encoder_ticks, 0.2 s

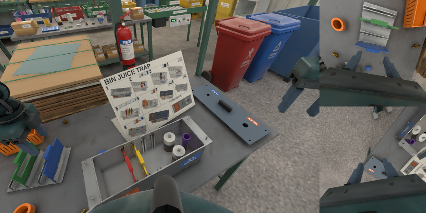R joints 105 72 -86 115 -78 104 -126, 381 -329 317, 0 0 -100, 17 99 0, 56. L joints 80 85 -88 116 -95 83 -46, 361 401 161, 0 1 -100, 98 22 0, 64. Torso joints 490. Base. Camera 111 3 572, 72 2 -69, 3 -100 0
3245,2867,1066,3357,1159,3235,618,56,2954,3014,1046,3363,971,2995,1521,64,490,0,0,2048

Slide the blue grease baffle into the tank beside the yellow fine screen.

3245,2867,1066,3357,1159,3235,618,56,2913,3006,1024,3351,945,2936,1523,64,490,0,0,2048
